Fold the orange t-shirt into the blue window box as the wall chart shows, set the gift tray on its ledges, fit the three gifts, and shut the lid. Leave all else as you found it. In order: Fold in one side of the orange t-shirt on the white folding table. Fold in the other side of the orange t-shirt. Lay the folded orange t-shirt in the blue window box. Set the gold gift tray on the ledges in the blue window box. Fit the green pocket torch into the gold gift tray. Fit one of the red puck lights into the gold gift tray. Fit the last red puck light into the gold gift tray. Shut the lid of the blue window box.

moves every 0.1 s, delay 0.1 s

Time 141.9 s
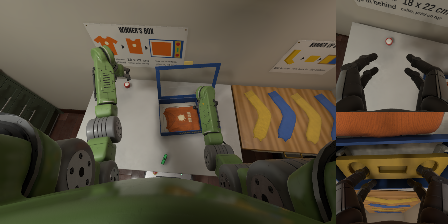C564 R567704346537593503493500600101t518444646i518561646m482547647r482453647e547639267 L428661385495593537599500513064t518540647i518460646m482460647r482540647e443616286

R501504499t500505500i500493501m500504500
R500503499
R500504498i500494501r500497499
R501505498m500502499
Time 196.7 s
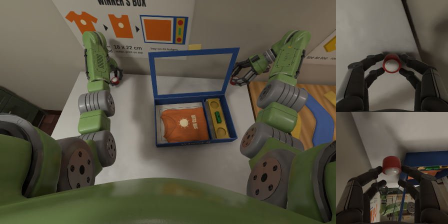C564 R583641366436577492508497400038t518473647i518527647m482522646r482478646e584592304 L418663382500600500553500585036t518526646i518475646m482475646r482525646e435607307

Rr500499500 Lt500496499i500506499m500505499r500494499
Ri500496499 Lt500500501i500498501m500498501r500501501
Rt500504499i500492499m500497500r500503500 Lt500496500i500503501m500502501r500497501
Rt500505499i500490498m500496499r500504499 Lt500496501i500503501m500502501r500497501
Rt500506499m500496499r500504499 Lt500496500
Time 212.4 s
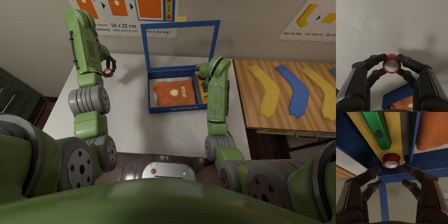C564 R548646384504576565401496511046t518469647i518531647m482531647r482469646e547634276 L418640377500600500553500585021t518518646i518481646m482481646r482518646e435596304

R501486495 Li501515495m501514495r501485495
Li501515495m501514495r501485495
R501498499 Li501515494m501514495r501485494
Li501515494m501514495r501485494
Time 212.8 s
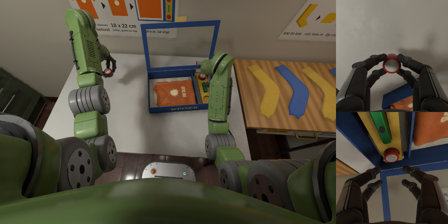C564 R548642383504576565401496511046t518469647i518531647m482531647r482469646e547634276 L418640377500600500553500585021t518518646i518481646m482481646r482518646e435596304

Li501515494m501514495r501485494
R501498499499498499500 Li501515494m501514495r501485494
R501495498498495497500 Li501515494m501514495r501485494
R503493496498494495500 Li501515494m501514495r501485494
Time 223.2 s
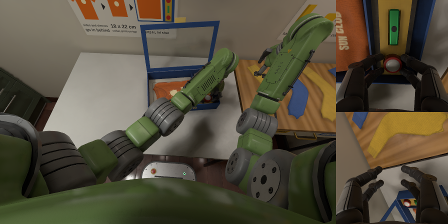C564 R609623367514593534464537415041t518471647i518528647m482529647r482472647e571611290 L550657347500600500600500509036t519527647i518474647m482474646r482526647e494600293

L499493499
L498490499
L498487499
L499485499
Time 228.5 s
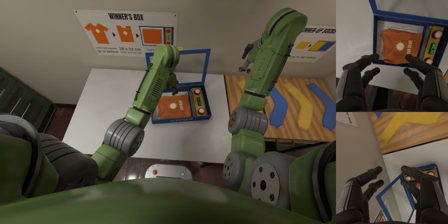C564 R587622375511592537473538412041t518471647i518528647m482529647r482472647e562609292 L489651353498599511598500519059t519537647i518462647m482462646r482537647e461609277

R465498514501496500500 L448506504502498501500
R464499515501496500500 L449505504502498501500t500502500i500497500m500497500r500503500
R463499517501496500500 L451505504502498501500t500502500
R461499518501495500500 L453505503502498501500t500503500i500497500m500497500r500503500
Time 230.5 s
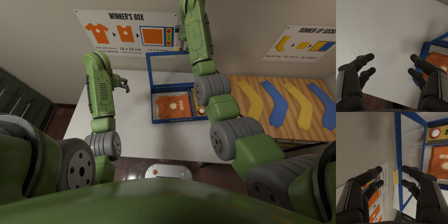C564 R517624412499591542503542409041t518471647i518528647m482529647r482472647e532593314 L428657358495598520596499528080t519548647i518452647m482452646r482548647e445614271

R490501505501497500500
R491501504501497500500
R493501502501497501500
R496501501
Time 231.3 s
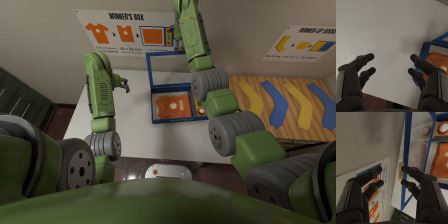C564 R511626415497591542508542410041t518471647i518528647m482529647r482472647e530590316 L428657358495598520596499528080t519548647i518452647m482452646r482548647e445614271

hold
hold
R502499498
R503499498 L502499499
R503499498 L503499499
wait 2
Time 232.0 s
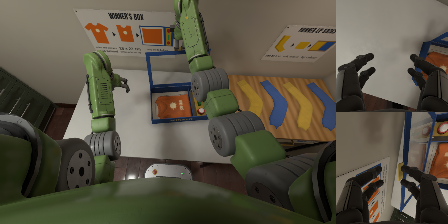C564 R512626415497591542508542410041t518471647i518528647m482529647r482472647e531591316 L429657358495598520596499528080t519548647i518452647m482452646r482548647e445614271

hold
R500502497t500501500i500498500m500499500r500502500
R500505495t500505499i500493498m500493499r500508498
R500508494t500502500i500497500m500498500r500503500
R501509494t500502500i500497500m500497500r500503500
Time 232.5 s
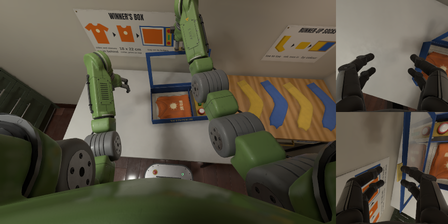C564 R512627414497591542508542410034t518474646i518525646m482526646r482476646e531593315 L429657358495598520596499528080t519548647i518452647m482452646r482548647e445614271

R501511494t500505499i500493499m500493499r500507499
R501511495t500505500i500496500m500496500r500504500
R501511495t500504500m500497500
R501509495t500502500i500497500m500497500r500503500
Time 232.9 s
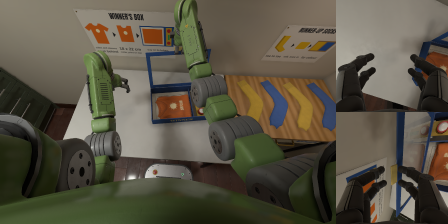C564 R512633412497591542508542410025t518478646i518520646m482521646r482480646e531597313 L429657358495598520596499528080t519548647i518452647m482452646r482548647e445614271

R501507496t500501500i500499500m500499500r500501500
R501503497t500501500i500498500m500498500r500502500
Rt500505499i500494498m500494498r500506498
R501500498t500499500i500500501m500501500r500500501
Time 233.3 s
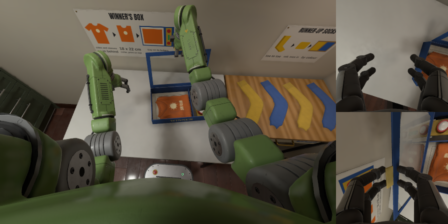C564 R512635411497591542508542410022t518480646i518518646m482519646r482482646e531599312 L429657358495598520596499528080t519548647i518452647m482452646r482548647e445614271

Rt500503499i500496499m500496499r500504499
Rt500500501i500501501m500501501r500499501
Rt500501500i500498499m500499500r500502499
Rt500504499i500494498m500494499r500507498
Rt501500500i500500501m500501500r500500501
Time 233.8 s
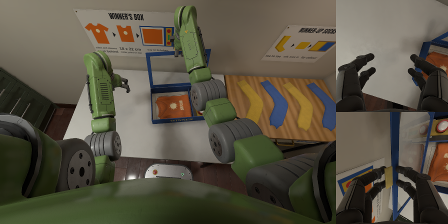C564 R512636411497591542508542410013t518484645i518513645m482515645r482487645e531599312 L429657358495598520596499528080t519548647i518452647m482452646r482548647e445614271

Rt500503499i500497499m500497499r500503499
Rt500503500i500495499m500496499r500505499
Rt500504499m500494499r500505498
Ri500494498r500505498
Rt500501499i500497499m500499500r500502499
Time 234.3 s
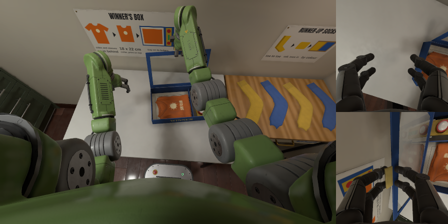C564 R512636411497591542508542410011t519485646i518513645m482513645r482488645e531599312 L429657358495598520596499528080t519548647i518452647m482452646r482548647e445614271

R501499497501500500500t500501500i500499500m500501500r500501500
R502498496t500500501m500502500r500499500
R502498494i500501501m500503501
R502497492r500499500
R501497490m500501501r500500501
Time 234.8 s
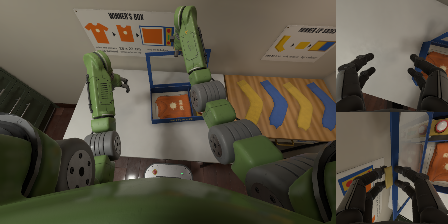C564 R512635409497590543508543410013t519484647i518514646m482515646r482487645e531601310 L429657358495598520596499528080t519548647i518452647m482452646r482548647e445614271

R501496489501500500500i500502500r500498501
R502497488
R502497489501500500500t500498500i500503500m500502500r500497500
R501498493
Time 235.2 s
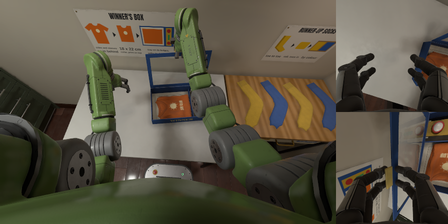C564 R513634405497590544508544410014t519485647i518515646m482515646r482485646e532605307 L429657358495598520596499528080t519548647i518452647m482452646r482548647e445614271

Rt500499500r500498500
hold
R501499499
R501499498
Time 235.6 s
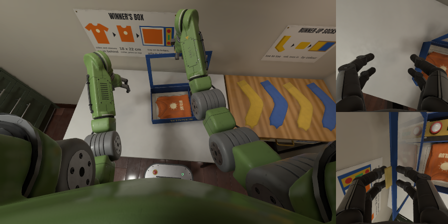C564 R513634405497590544508544411017t519483647i518517646m482517646r482483646e532605307 L429657358495598520596499528080t519548647i518452647m482452646r482548647e445614271

R501498494
R501498490
R502497486501500501500
R502496483
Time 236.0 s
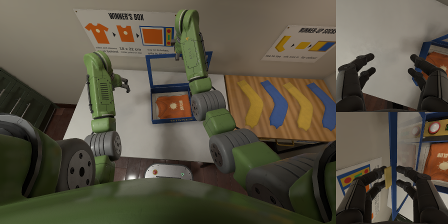C564 R513633402497590544508544411017t519483647i518517646m482517646r482483646e532607304 L429657358495598520596499528080t519548647i518452647m482452646r482548647e445614271

R503496481502500500500
R503498479
R503499476502500500500
R502499475502500500500
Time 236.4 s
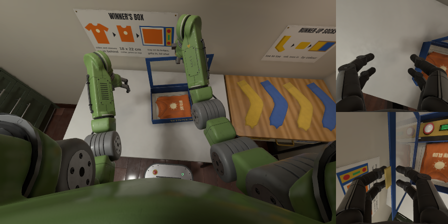C564 R514632392496588547507547412017t519483647i518517646m482517646r482483646e533614297 L429657359495598520596499528080t519548647i518452647m482452646r482548647e445614271

R503500474502500500500
R503502474502500500500
R503504473502500500500
R503505472502500500500
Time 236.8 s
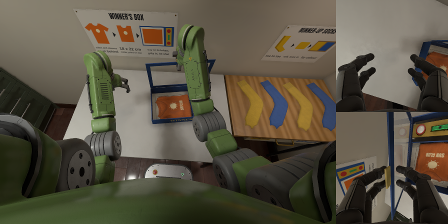C564 R515633383496586550507550414017t519483647i518517646m482517646r482483646e535621287 L429657359495598520596499528080t519548647i518452647m482452646r482548647e445614272

R503507471503500500500
R503508470503500500500
R503511470503500501500
R503512471504500501500
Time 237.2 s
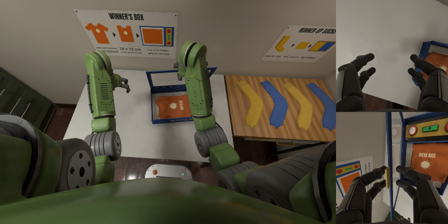C564 R516636371496584554507554416017t519483647i518517646m482517646r482483646e538628274 L429657359495598520596499528080t519548647i518452647m482452646r482548647e445614272

R503514472504500500500
R503516473503500500500
R503517474503500500500
R502517474504500500500
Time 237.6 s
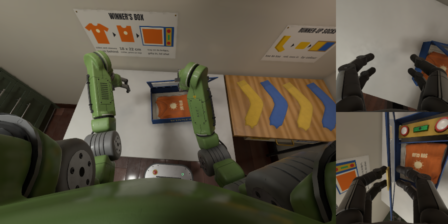C564 R517642359495581559507559420017t519483647i518517646m482517646r482483646e541635259 L429657359495598520596499528080t519548647i518452647m482452646r482548647e445614272

R502519475505500501500
R503520477505500501500
R503521478504500500500
R502522480504500500500
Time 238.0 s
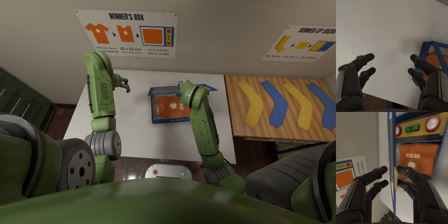C564 R518651349495576565507565424018t519483647i518517646m482517646r482483646e547639243 L429657359495598520596499528080t519548647i518452647m482452646r482548647e445614272

R502522482505500501500
R502522483505500501500
R501523484505500500500
R501523485505500500500
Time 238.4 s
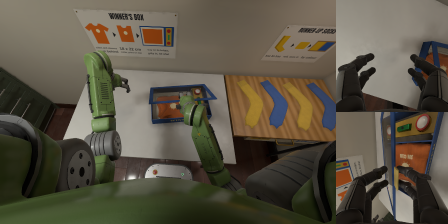C564 R518661342494572570506570429018t519483647i518517646m482517646r482483646e553640230 L429657359495598520596499528080t519548647i518452647m482452646r482548647e445614272

R502522487504500501500
R502521488504499501500
R501520490503499500500
R501520491502500500500
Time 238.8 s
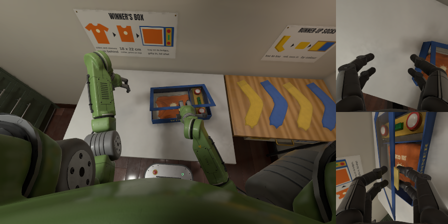C564 R519670336493567574506574433018t519483647i518517646m482517646r482483646e558640222 L429657359495598520596499528080t519548647i518452647m482452646r482548647e445614272

R501518493502500500500
R500515494503500500500
R500514494
R501511495
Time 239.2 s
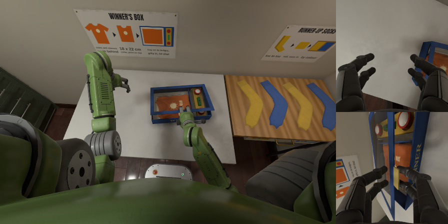C564 R519678334494565576506576436018t519483647i518517646m482517646r482483646e561639219 L429657359495598520596499528080t519548647i518452647m482452646r482548647e445614272

R501508495501500500500
R500507496
R500505497
hold
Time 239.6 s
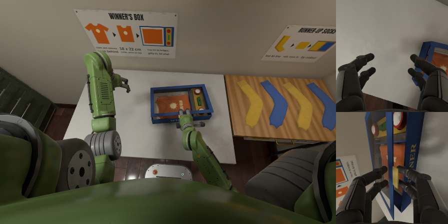C564 R519682333494564577506577436018t519483647i518517646m482517646r482483646e562639218 L429657359495598520596499528080t519548647i518452647m482452646r482548647e445614272

R500501499
R500500499
hold
hold
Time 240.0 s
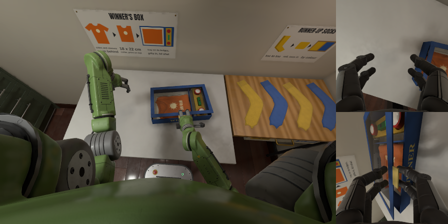C564 R519682333494564577506577436018t519483647i518517646m482517646r482483646e562639218 L429657359495598520596499528080t519548647i518452647m482452646r482548647e445614272

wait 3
R499500500
hold
R500499499
hold
hold
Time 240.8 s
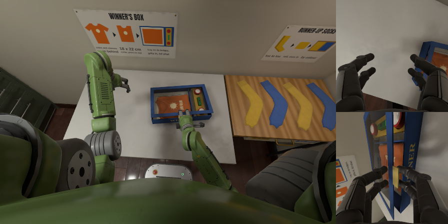C564 R519682333494564577506577436018t519483647i518517646m482517646r482483646e562639218 L429657359495598520596499528080t519548647i518452647m482452646r482548647e445614272

R500502498501500500500
R500504498
R501505498501500501500
R501507497
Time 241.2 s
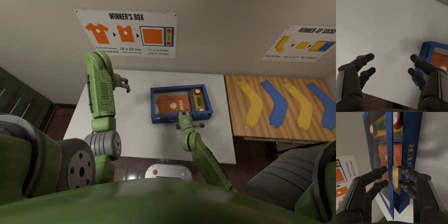C564 R519684332493563577506578437018t519483647i518517646m482517646r482483646e562639218 L429657359495598520596499528080t519548647i518452647m482452646r482548647e445614272

R500508497501500500500
R500508498
R500508498501500500500
R500507498
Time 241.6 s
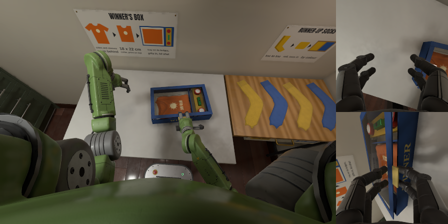C564 R519688332493562578506578438018t519483647i518517646m482517646r482483646e562639217 L429657359495598520596499528080t519548647i518452647m482452646r482548647e445614272

R500506498
R501506498
R500505499501500500500
R500504499
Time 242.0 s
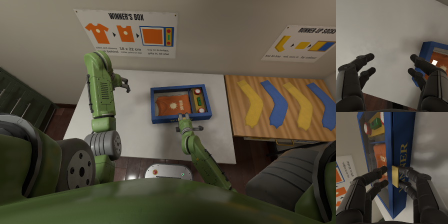C564 R519691332493562578506579439018t519483647i518517646m482517646r482483646e563639217 L429657359495598520596499528080t519548647i518452647m482452646r482548647e445614272

R500503498
R500502498
R500502499
R500503499
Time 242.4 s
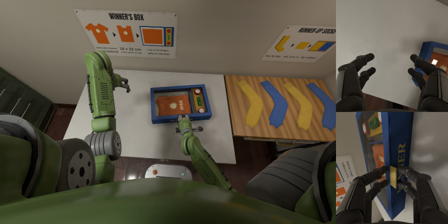C564 R519692331493561579506579439018t519483647i518517646m482517646r482483646e563639218 L429657359495598520596499528080t519548647i518452647m482452646r482548647e445614272

R500503499
R500502499
hold
hold
R501499500
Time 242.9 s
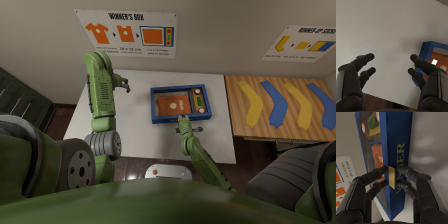C564 R519693332493561579506579439018t519482647i518517646m482517646r482482646e563639218 L429657359495598520596499528080t519548647i518452647m482452646r482548647e445614273

R501497499r500501500
R500497496
R500498493
R501499489
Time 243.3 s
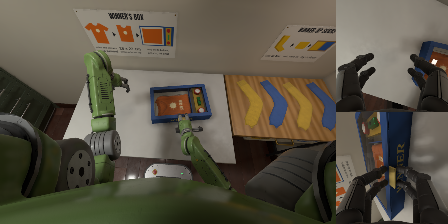C564 R519692330493562579506579439018t519483647i518517646m482517646r482483646e564639217 L429657359495598520596499528080t519548647i518452647m482452646r482548647e445614272

R502499487
R502497486
R501496486t500497500i500503500m500502500r500497500
R501496490499501500500
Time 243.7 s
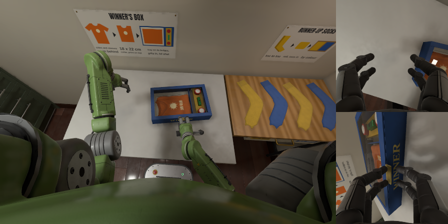C564 R520691325493561579506579439018t519483647i518517646m482517646r482483646e568637214 L429657359495598520596499528080t519548647i518452647m482452646r482548647e445614273

R502494495497502500500t500497500m500503500r500497500
R503492497496502501500t500496500i500504500m500504500r500496500
R504490497496502501500t500497500i500503500
R506489496496503500500t500495500i500505500m500505500r500495500
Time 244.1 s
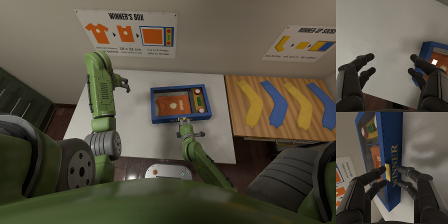C564 R521689323495565576503576435026t519478647i518521646m482521646r482479646e568636213 L429657359495598520596499528080t519548647i518452647m482452646r482548647e445614272

R509488497496503500500t500498500i500503500m500503500r500497500
R512486498495503500500t500494500i500506500m500506500r500494500
R515484499495503500500t500498500i500503500m500503500r500497500
R518483500494504500500t500494500i500506500m500507500r500493500
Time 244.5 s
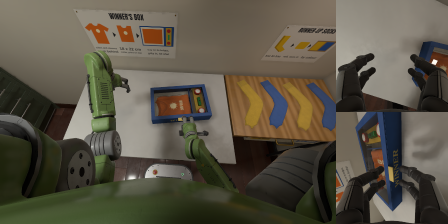C564 R525683322498570571500571430037t519473647i518526646m482526646r482474647e565635211 L429657359495598520596499528080t519548647i518452647m482452646r482548647e445614273

R520482501494504501500t500498500i500503500m500503500r500497500
R523481502494504501500t500493500i500507500m500507500r500493500
R525480503494504500500t500498500i500502500m500502500r500498500
R527480504494504500500t500493500i500507500m500507500r500493500
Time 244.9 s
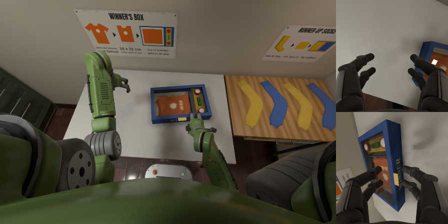C564 R536674323501577564495564423049t519467647i518532646m482532646r482468647e557635210 L429657359495598520596499528080t519548647i518452647m482452646r482548647e445614273

R529479505494504500500t500498500i500503500m500502500r500498500
R530479506493504500500t500493500i500508500m500507500r500493500
R530480507493505500500t500498500i500502500m500502500r500498500
R530481507493505500500t500493500i500507500m500507500r500493500
